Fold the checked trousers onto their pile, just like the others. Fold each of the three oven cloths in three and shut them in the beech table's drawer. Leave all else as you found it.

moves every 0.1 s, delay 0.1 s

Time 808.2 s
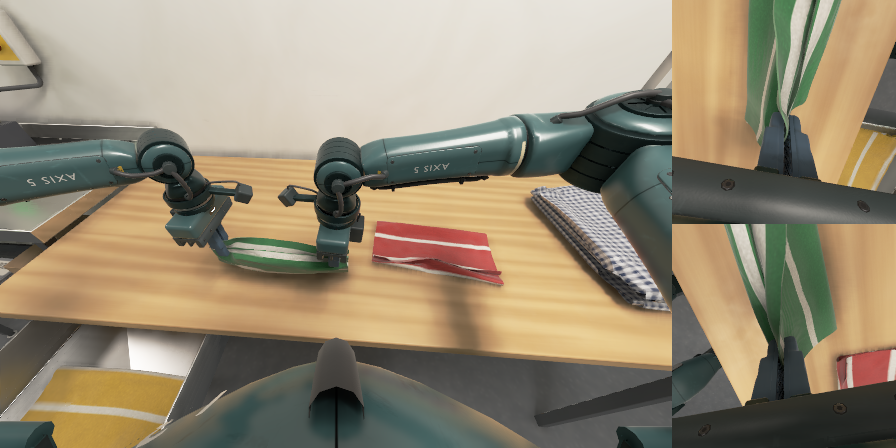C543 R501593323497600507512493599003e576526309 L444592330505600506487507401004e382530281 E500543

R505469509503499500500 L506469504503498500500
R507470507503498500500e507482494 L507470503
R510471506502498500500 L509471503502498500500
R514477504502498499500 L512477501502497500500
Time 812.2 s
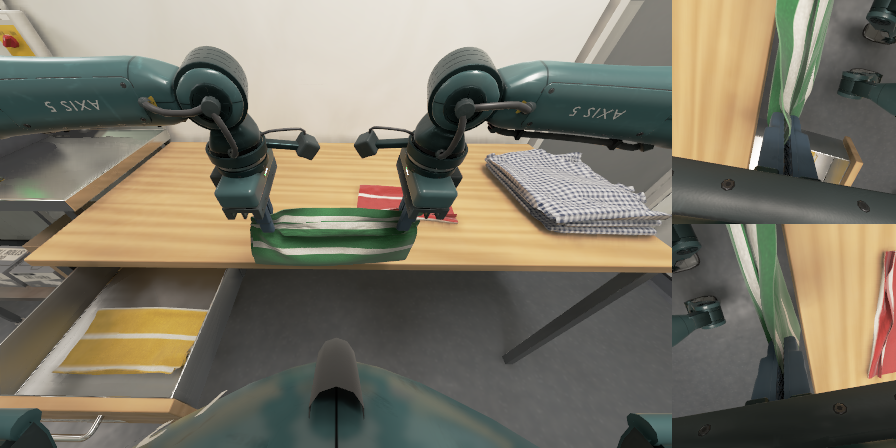C543 R530571324496599515500485599003e604519294 L472570324504599515499515401004e399516294 E500543

B500502500
B501504500
B500508500
B500511500
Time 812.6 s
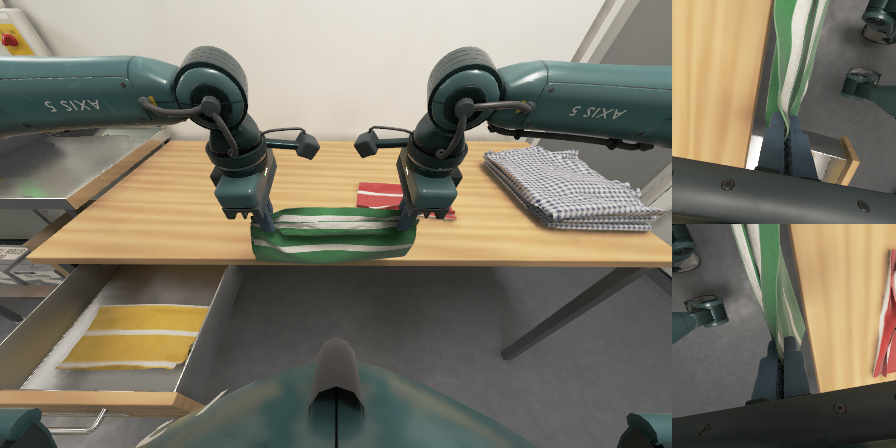C544 R530571323496599515500485599003e604519294 L472570323504599514499514401004e399516293 E500543

B500513500
R500500500 B500516500
B500518500
B500521500
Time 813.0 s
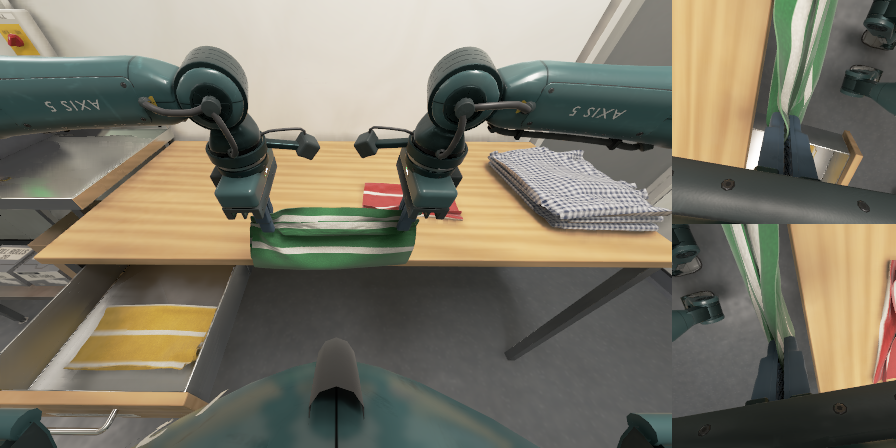C543 R530571323496599515500485599003e604519294 L472570323504599514499514401004e399516293 E500543

B500524500
B500526500
B500527500
B500529500
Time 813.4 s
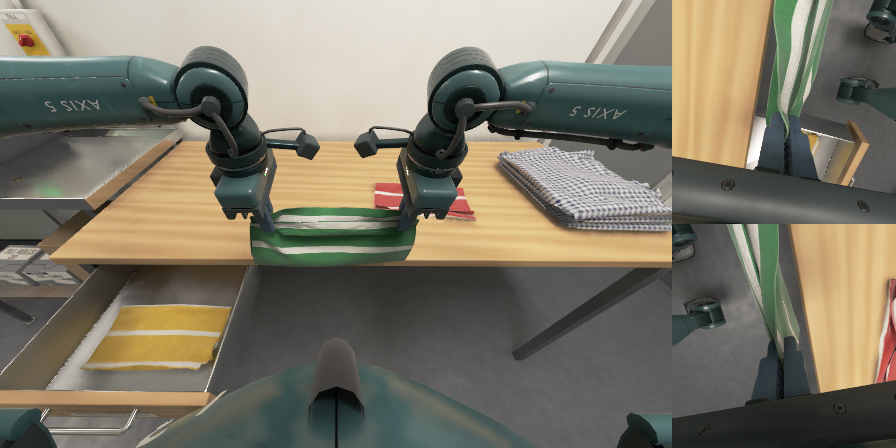C543 R530571323496599515500485599003e604519294 L472570323504599514499514401004e399516293 E500543

B500532500
B500534501
B500535501
B500536500
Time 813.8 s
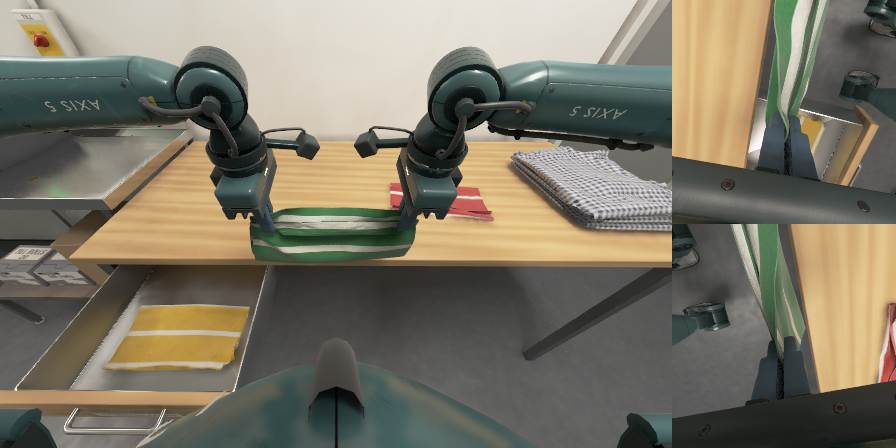C543 R530571323496599515500485599003e604519294 L472570323504599514499514401004e399516293 E500543

B500537500
B500539500
B500539500
B501540500
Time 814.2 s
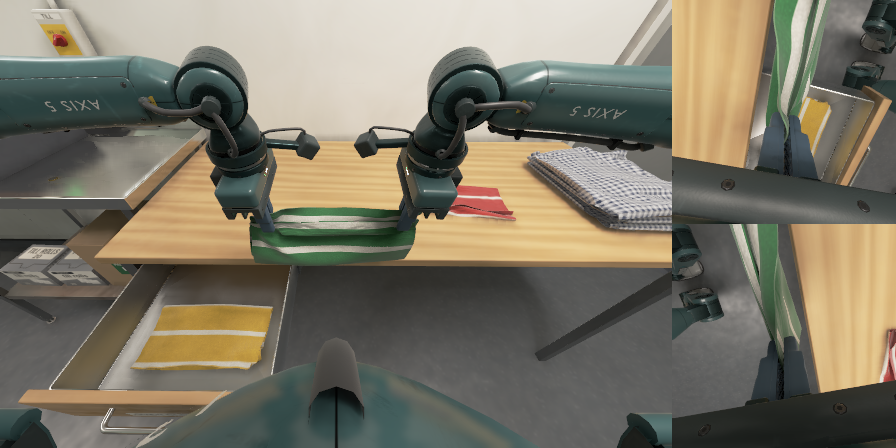C543 R530571323496599515500485599003e604519294 L472570323504599514499514401004e399516293 E500543

B501540500
B500540500
B500540500
B500541501
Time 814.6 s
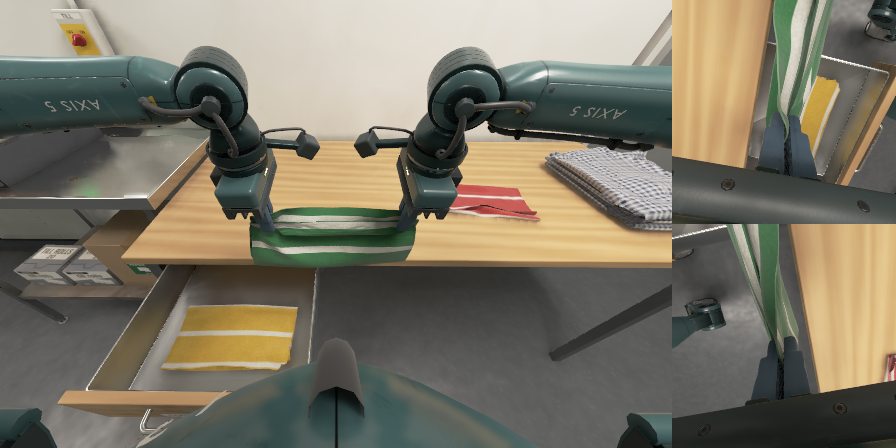C543 R530571323496599515500485599003e604519294 L472570323504599514499514401004e399516293 E500543

B500540501
B500539500
B500538500
B500538500
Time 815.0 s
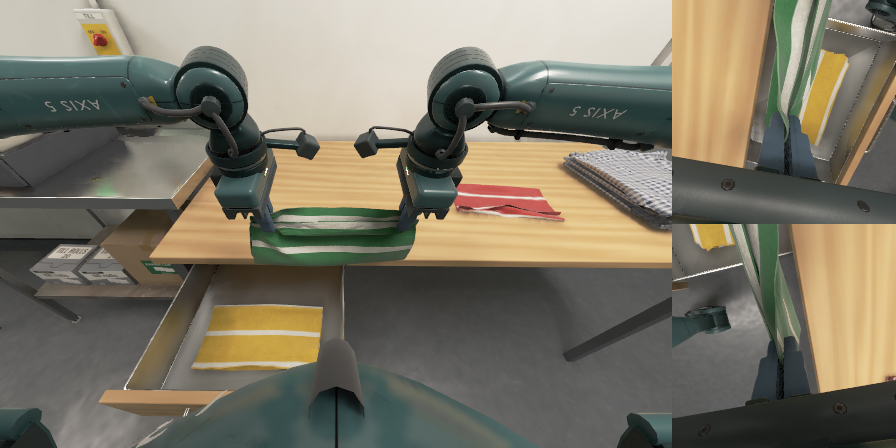C543 R530571323496599515500485599003e604519294 L472570324504599514499514401004e399516293 E500543

B500537500
B501535500
B501534500
B500532501
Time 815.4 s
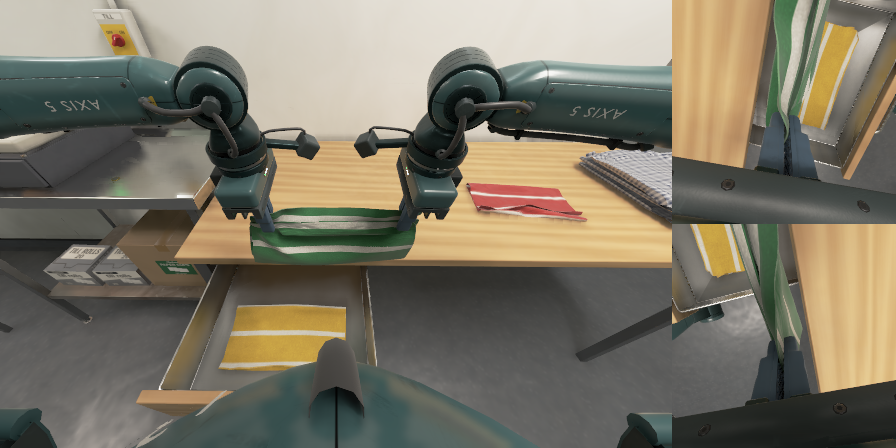C543 R530571323496599515500485599003e604519294 L472570324504599514499514401004e399516293 E500543

B500531501
B500529500
B500526500
B500523500
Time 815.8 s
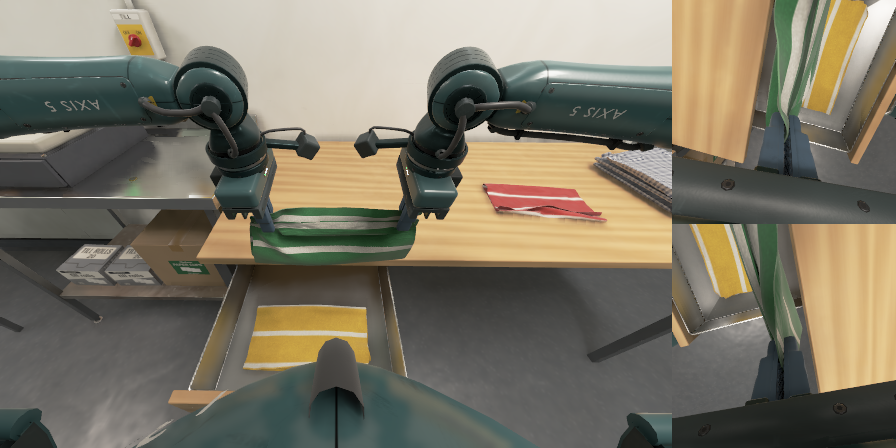C543 R530571323496599515500485599003e604519294 L472570324504599514499514401004e399516293 E500543

B500521500
B500519500
B500517500
B500514500
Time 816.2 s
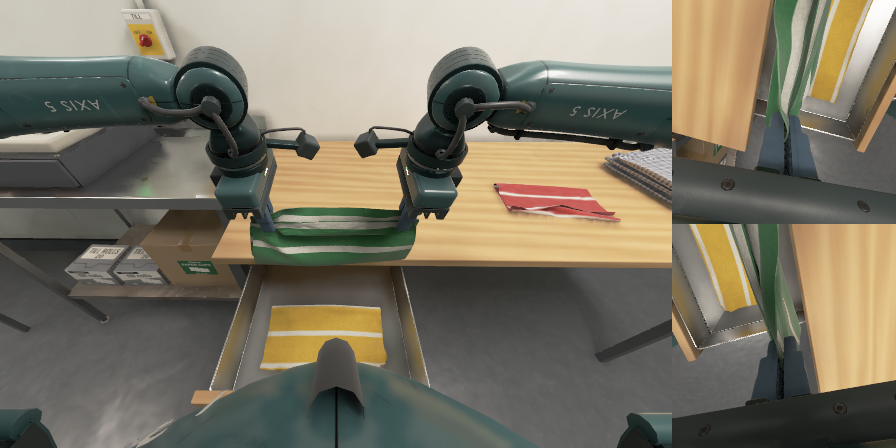C543 R530571323496599515500485599003e604519294 L472570323504599514499514401004e399516293 E500543

B500511500
B500509500
B500506500
hold
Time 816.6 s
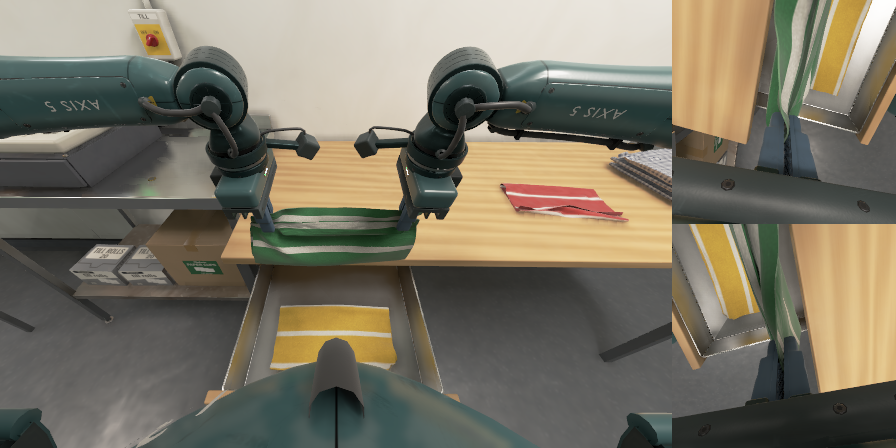C543 R530571323496599515500485599003e604519294 L472570323504599514499514401004e399516293 E500543

hold
R501501500 L501501500
R500507500501500500500 L500507500501500500500
R500515499 L500514500
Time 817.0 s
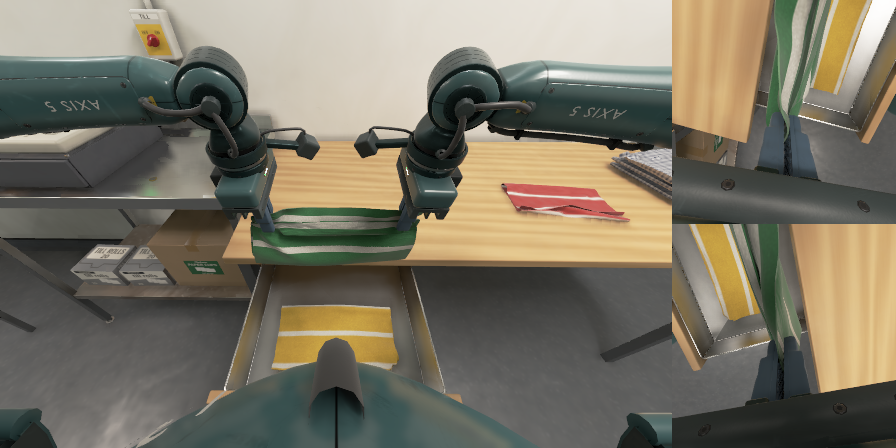C543 R530571323496599515500485599003e604519294 L472570324504599514499514401004e399516293 E500543

R500523499502500500500 L500522501502500500500
R500527500503500500500 L501528501503500500500
R501530500503500500500 L500530501504500500500
R501531500503500500500 L500530501504500499500
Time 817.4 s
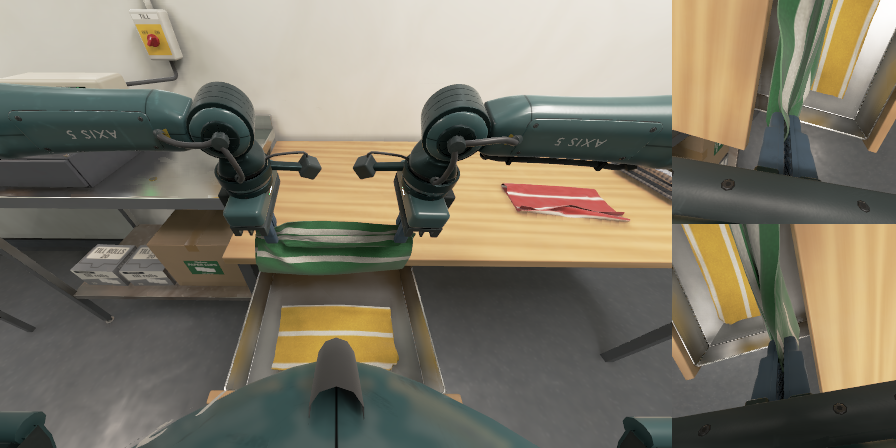C543 R530580323496598517500483598003e605523294 L473579324504598517499517401004e399520294 E500543

R501531500504501500500 L501530501503500499500
R500530501504501500500 L501530501503500500500
R500530501503500500500 L501530501503500500500e504512505
R501530501503500500500e499511503 L501529502504500500500e503511504
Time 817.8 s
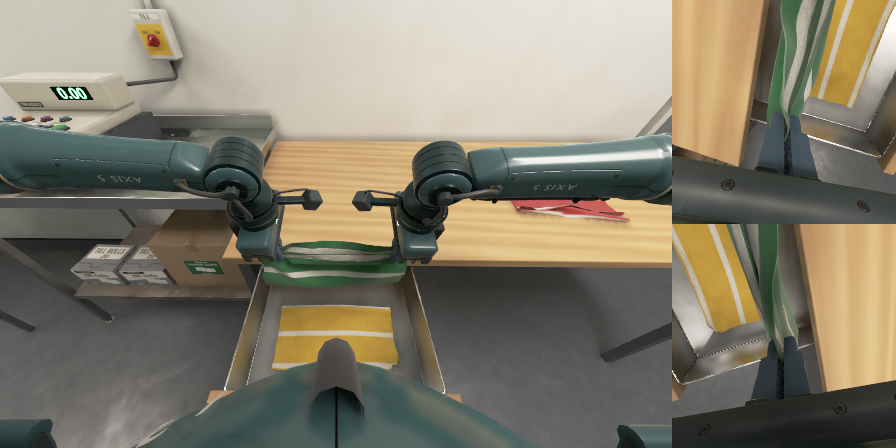C543 R531594323496597522501478597003e605529296 L473592324504598522499522402004e399526296 E500543

R501530503504500500500 L500530503504500500500e502512504
R500530505505500500500 L500530504505500500500
R499529507505500500500 L500529506505500500500
R500529508505500500500 L500529508505500500500
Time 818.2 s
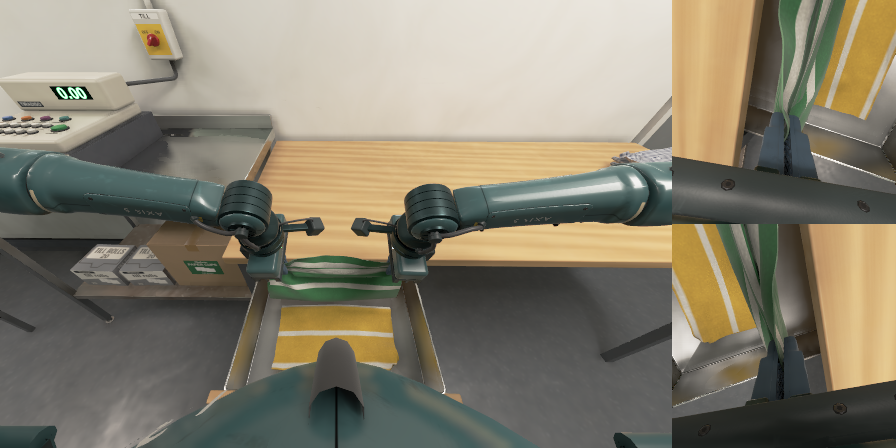C543 R531606324496596527501473596003e604535297 L473604326504596527499528404004e400531298 E500543

R500529508505500500500 L500529508505500500500
R500531507504500500500 L500531507
R500530504 L500529504502500499500
R500528499 L500528498
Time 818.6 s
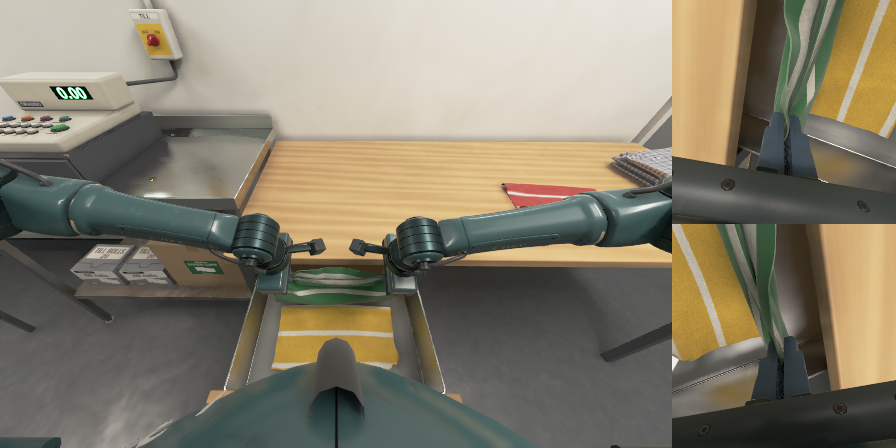C543 R531619327496594534501466594003e602543298 L473617329504594533499533406004e402539300 E500543

R500526490 L500526490500500500500
R500526483e497514500 L500526483e505514502
R499525480499500500500 L500524480499500500500
R500524480 L499523479
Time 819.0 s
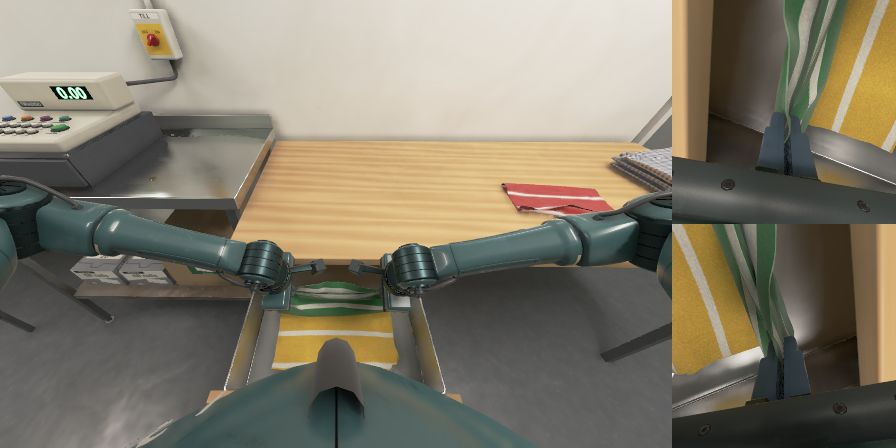C543 R531631324496594534501466594003e601550299 L473629325504594533499533406004e403546300 E500543

R500523478498500500500 L499522478499500500500
R500521477 L500521477499500500500
R499519476499500500500 L500519476498500500500
R499518475498500500500 L500518475
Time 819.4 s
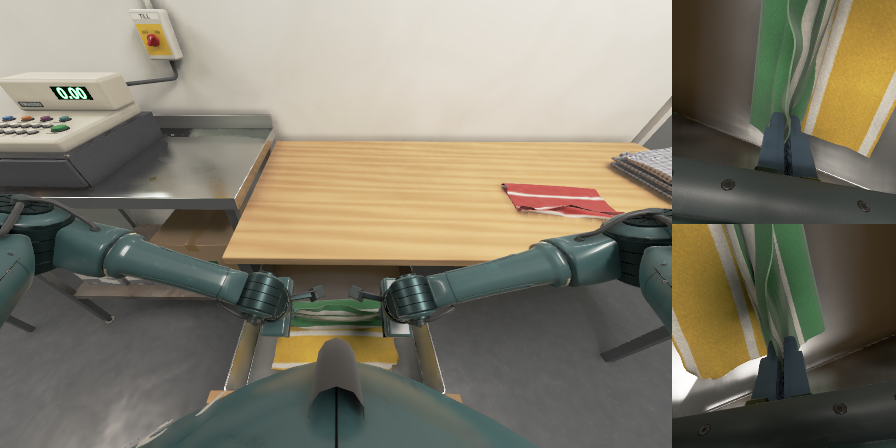C543 R531641315496595532501468595003e600557298 L473639316505595532499532405004e404553300 E500543

R500513481 L500513480499500500500
R500509487499500500500 L500509486499500500500
R500505492 L500504493
hold
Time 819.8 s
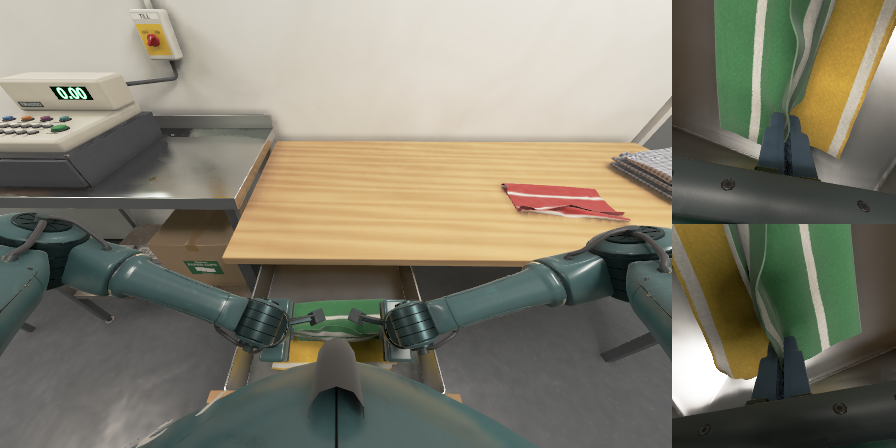C543 R530647306496595530501470595003e600562297 L473645308505595530499530405004e404559299 E500543

L500500500
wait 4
L499501499
hold
hold
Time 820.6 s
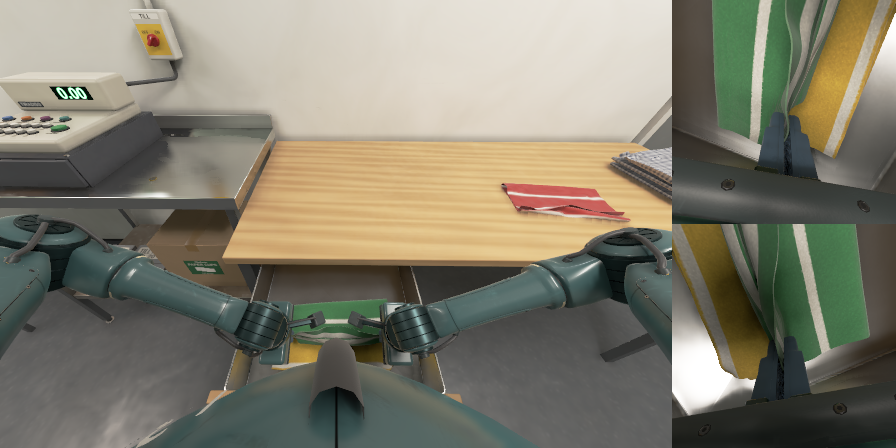C543 R530647305496595530501470596003e600563296 L473645307505595530499530405004e404559299 E500543

hold
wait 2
R500506499499500500500 L500505500498499500500
R500510497497500500500 L499509498497499500500
R500507494496500500500e499500501 L499506495496500500500
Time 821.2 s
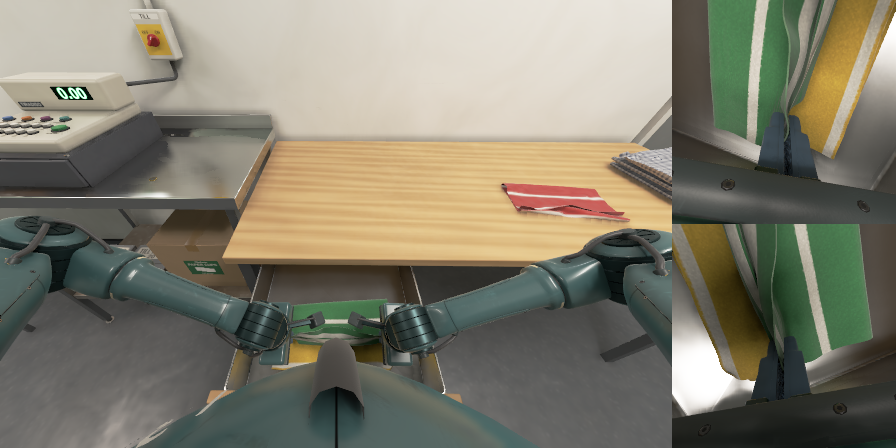C543 R530649305496596528501472596003e599563296 L473647307504596528500528404004e404559298 E500543

R500501493496500500519e499497502 L499501492496500500519
R499499493495500500500e500496502 L500499493495500500500e502495502
R499499495494500500500e500497501 L500499495494500500500
R500499495492500500500e500496501 L500499495492500501500
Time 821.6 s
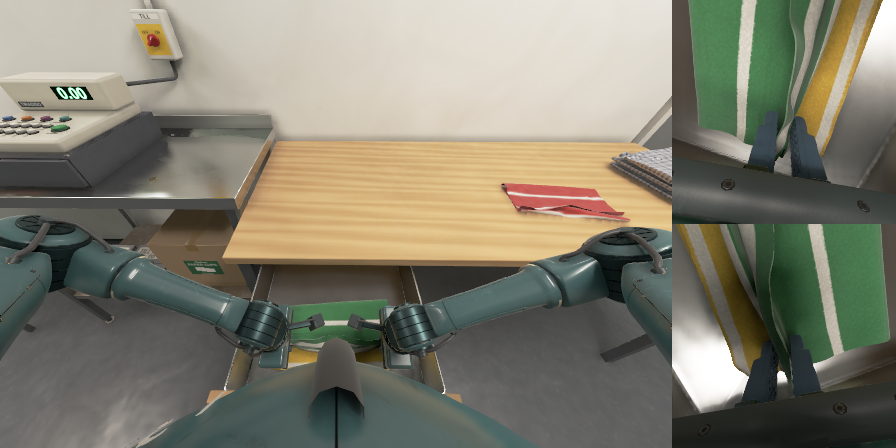C543 R530650302496598522501478598019e599563297 L473648304504598521499521402019e404559299 E500543

R500500493490500500500e501494502 L500500493490500501500
R500500491489500501500e500494502 L501499491489500500500
R500500489488500501500 L500499489488500500500
R500500488488500500500 L500500488488500500500
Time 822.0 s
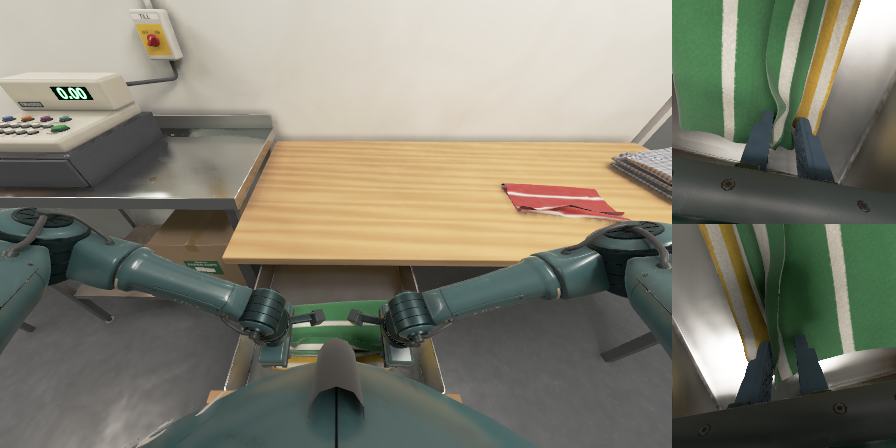C543 R530649299496600507501493600022e599560297 L473647301504600507499507400023e405557300 E500543

R500500488487500500500 L500500487487500500500
R500499488488499500500 L500499488487500500500
R499497489489499500500 L500496490489500500500
R500490493493500500500 L500490493493500500500
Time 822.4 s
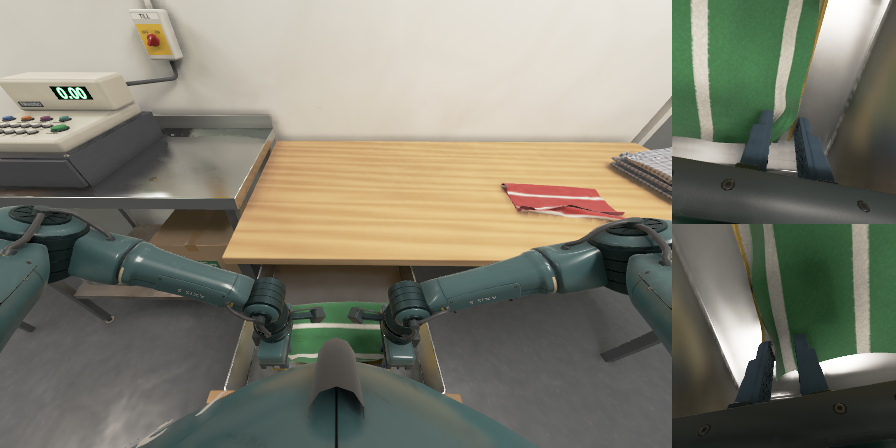C543 R530649294496599489501511599022e599560298 L473647295504599488499488401023e405556300 E500543

R500481497 L499482497
R501469502501500500500 L500469502502500500500
R501459507504500500500 L500458507504500500500e493472500
R500452509506500500500 L500452510506500500500
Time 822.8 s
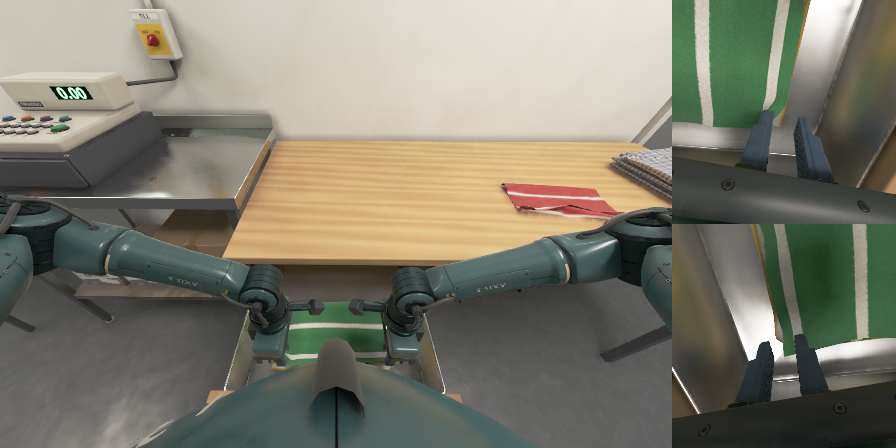C543 R530639293495599486501514599022e601555298 L473637295504599486499486401023e403552300 E500543

R500449511507500500500e507469499 L500450512507500500500
R500448513508500499500e507468499 L500449514508500500500
R501448516508500499500 L500449517508500501500
R501453517506500500500 L500453518506500501500
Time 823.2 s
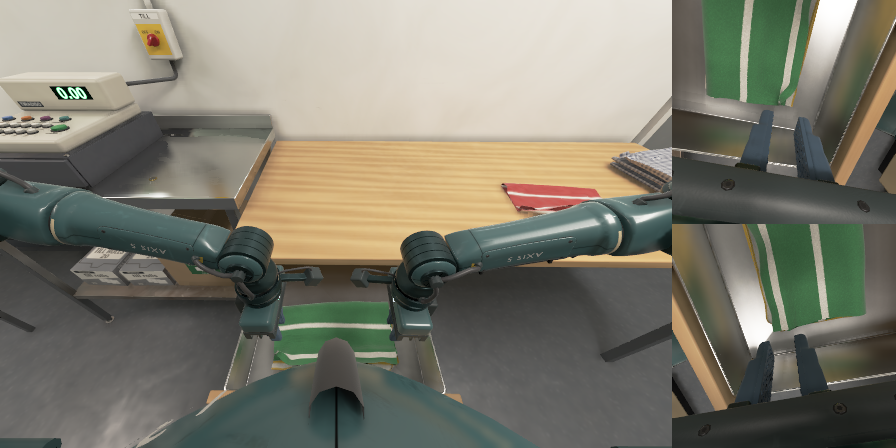C543 R530617299496600498501502600022e604542297 L473615300504600497500497400023e400538298 E500543

R500458517504500500500e504474496 L500458518504500500500
R500467514503500500500 L500468515503500500500
R500474512503500500500 L500476512503500500500
R500487507 L501487507e500490499
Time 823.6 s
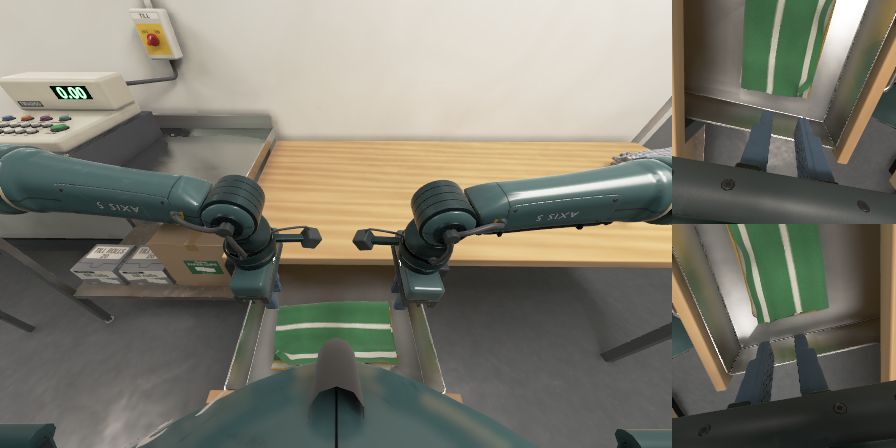C543 R530600305496600504501496600022e606532295 L473598307504600504500504400023e398529296 E500543

R500496503
L500500500
hold
hold
hold
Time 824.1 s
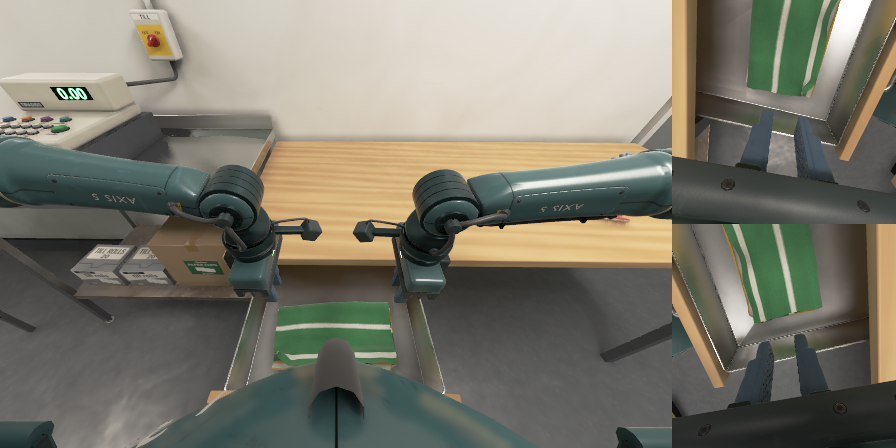C543 R530598307496600505501495600022e606530295 L473597308504600505500505400023e398527296 E500543

hold
R499500499
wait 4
B500498500
B500495500
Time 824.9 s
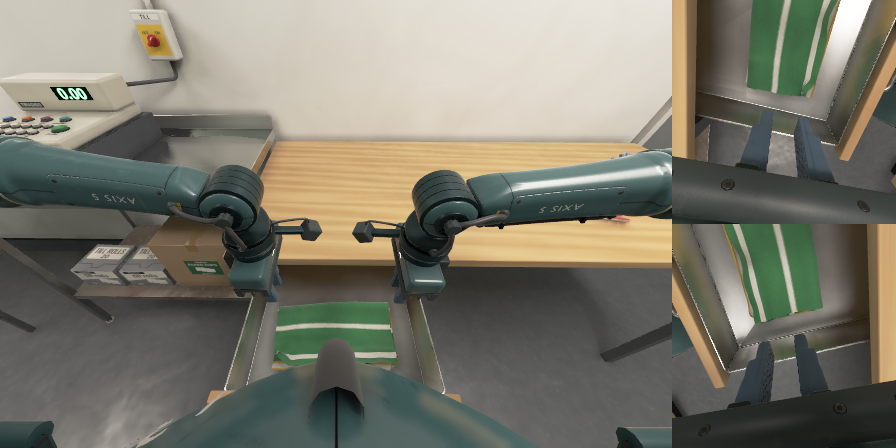C543 R530598307496600505501495600022e606530295 L473597308504600505500505400023e398527296 E500543

B500491500
B500488499
B500486499
B501484499
